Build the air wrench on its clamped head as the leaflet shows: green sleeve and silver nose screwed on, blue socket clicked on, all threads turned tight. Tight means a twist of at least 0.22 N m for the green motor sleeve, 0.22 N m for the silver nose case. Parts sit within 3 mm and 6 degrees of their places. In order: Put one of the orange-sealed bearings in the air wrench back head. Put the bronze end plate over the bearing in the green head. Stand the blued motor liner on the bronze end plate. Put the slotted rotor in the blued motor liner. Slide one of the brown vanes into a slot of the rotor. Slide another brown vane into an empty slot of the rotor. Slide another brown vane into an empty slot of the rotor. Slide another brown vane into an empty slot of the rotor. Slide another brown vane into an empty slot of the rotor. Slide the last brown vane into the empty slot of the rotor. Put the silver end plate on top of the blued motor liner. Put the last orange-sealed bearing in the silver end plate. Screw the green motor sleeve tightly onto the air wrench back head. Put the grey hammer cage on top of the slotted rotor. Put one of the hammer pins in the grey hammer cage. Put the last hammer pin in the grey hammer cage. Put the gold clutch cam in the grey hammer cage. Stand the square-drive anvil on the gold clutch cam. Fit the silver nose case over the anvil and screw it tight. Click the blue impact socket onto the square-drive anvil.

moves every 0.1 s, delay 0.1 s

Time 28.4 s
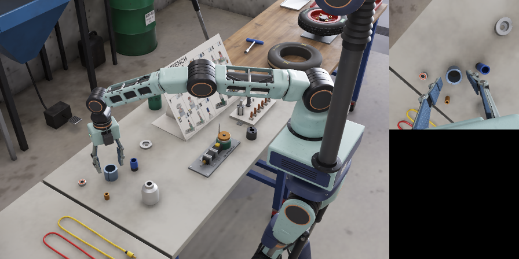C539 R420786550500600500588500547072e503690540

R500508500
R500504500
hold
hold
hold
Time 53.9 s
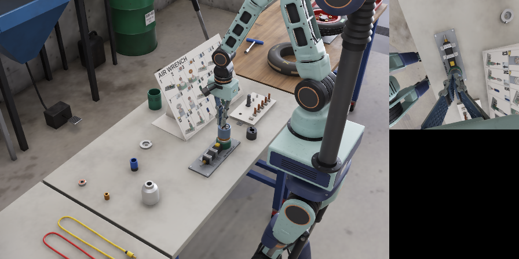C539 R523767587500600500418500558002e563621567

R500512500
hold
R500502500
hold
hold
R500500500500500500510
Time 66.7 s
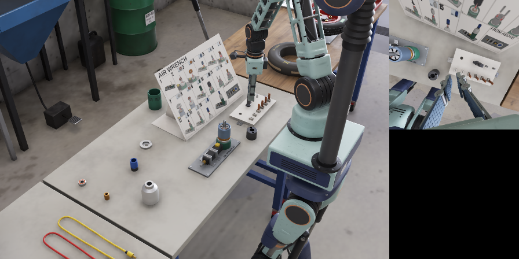C539 R556767632500600500511500599016e572625584

R518518528500529500500
R514522523501521500500
R509520514501512500500
R504514506501505500500
R501507502
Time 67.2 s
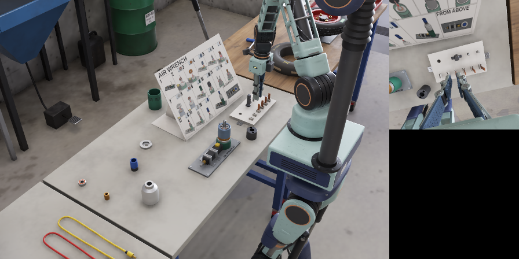C539 R564777645499600500556501583016e569634596

hold
hold
hold
hold
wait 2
R500504500500499500500
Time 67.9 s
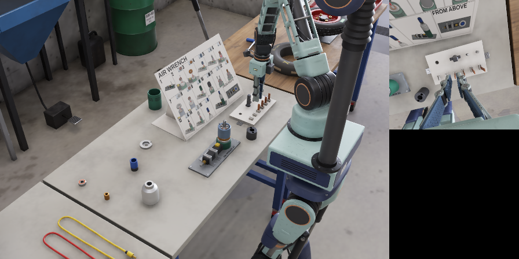C539 R564778645499600501557500582016e569635597

R500508500
R501513500500499499500
R501515500500499499500
R500513500
R500508500
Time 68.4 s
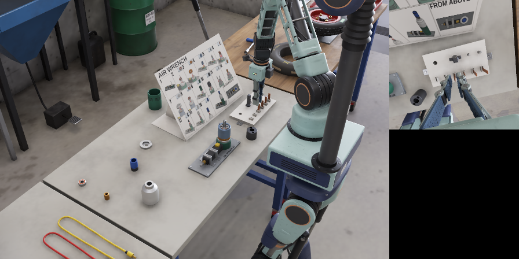C539 R564784645500600501555499583016e568638600

R500504500
hold
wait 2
R500499500500500500484
hold
R500500500
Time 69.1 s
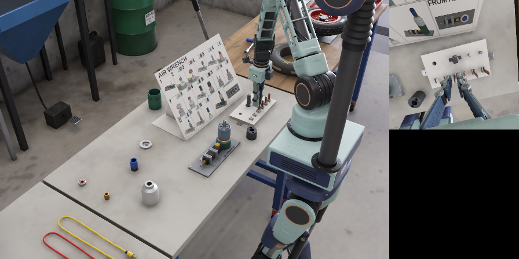C539 R564785645500600501555499583016e568639601

hold
hold
hold
hold
hold
R500496500
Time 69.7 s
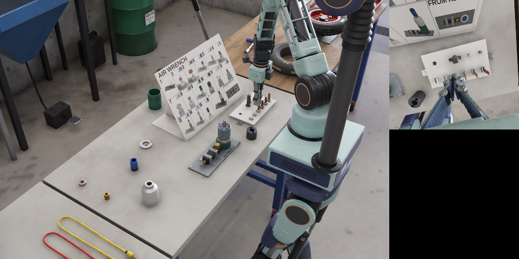C539 R565785645500600501555499583002e568639601

R500492500
R500488500
R499485498500501500500
R496479493500506500500
R493474488500512500500
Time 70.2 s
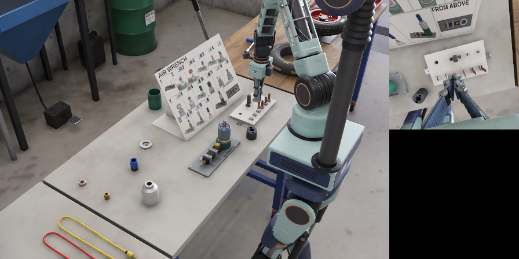C539 R564779645500600501557499582002e568636598

R488473480499522500500
R485477475499531500500
R484482474499537500500
R484485475500540500500
R485487477499541500500
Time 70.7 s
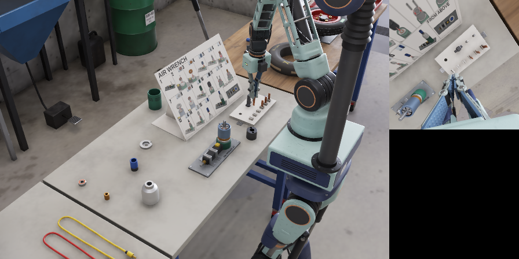C539 R557767633500600501590500543002e564627582

R486488478499542500500
R487490478499542500500
R487491478500541500500
R487491479500542500500
R487491479499542500500
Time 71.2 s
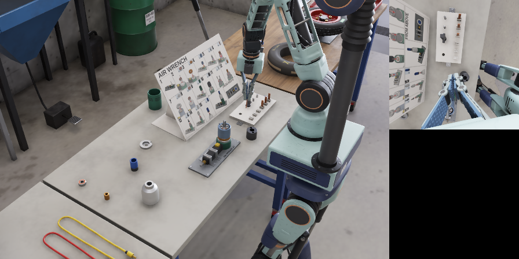C539 R549761621500600501594501467002e560623568

R487491479499541500500e493496475
R486491478500541500500
R485491476500541500500
R484491474499541500500
R483491472499540500500
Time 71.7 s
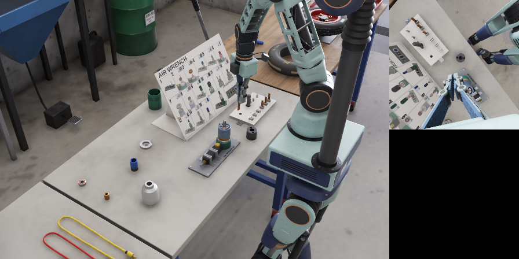C539 R542756609500600501544501410002e558620554

R482491470500537500500
R482492469500530500500
R483495471499521500500
R487500480499511500500
R493504489
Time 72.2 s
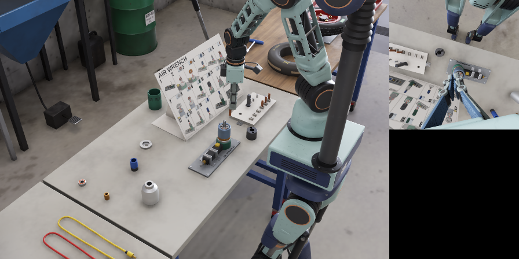C539 R532752593500600501491501400002e560618540

R497503496
hold
R500500500
R500500500500501500500
hold
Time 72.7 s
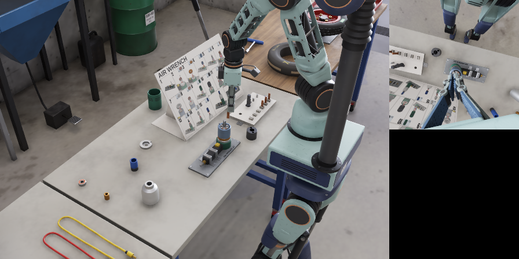C539 R531753591500600500490500401002e560618539

R500500500500500500500
hold
hold
R500506500
R500513499500501500500
R499520499
